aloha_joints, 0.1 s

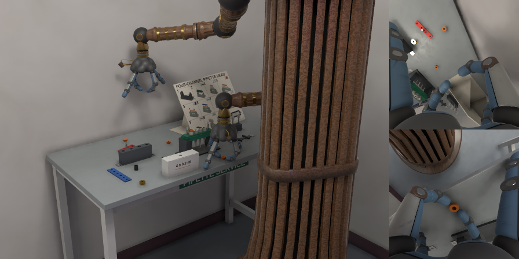R joints -2 18 -80 84 17 -88 41, 305 210 3, 0 0 -100, 77 64 0, 31, tips 0 -26 163, 144 0 160, 0 25 162, -143 0 160. L joints -18 67 93 84 -67 -85 152, 682 518 249, 0 0 -100, 77 64 0, 32, tips 0 25 163, 144 0 159, 0 -26 163, -146 0 158. Torso joints 589. Base. Camera -1631 800 909, 91 -21 -35, -23 -97 -1
[-0.313, 1.169, 1.626, 1.458, -1.170, -1.476, 2.657, 0.16, 0.000, 0.025, 0.163, 0.144, 0.000, 0.159, 0.000, -0.026, 0.163, -0.146, 0.000, 0.158, -0.033, 0.310, -1.397, 1.473, 0.302, -1.528, 0.714, 0.16, 0.000, -0.026, 0.163, 0.144, 0.000, 0.160, 0.000, 0.025, 0.162, -0.143, 0.000, 0.160, 0.589, 0.000, 0.000, 0.000]

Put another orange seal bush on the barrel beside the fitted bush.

[-0.313, 1.169, 1.626, 1.457, -1.170, -1.476, 2.657, 0.16, 0.000, 0.025, 0.162, 0.147, 0.000, 0.157, 0.000, -0.025, 0.163, -0.146, 0.000, 0.158, -0.033, 0.310, -1.397, 1.473, 0.301, -1.528, 0.715, 0.15, 0.000, -0.024, 0.163, 0.147, 0.000, 0.157, 0.000, 0.024, 0.163, -0.146, 0.000, 0.157, 0.589, 0.000, 0.000, 0.000]
